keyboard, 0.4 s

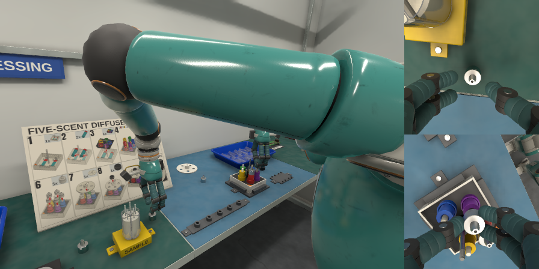R 242 326 737, 2 100 -6, 18 -6 -98, 13, tips 0 -15 145, 12 15 146, -12 15 146. L -134 381 521, 4 100 -4, -66 5 75, 29, tips 0 24 146, 12 -23 147, -12 -23 147. Base. Camera 436, 1 28 96, 100 -5 0

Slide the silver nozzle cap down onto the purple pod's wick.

R> f14 x13 L> x1
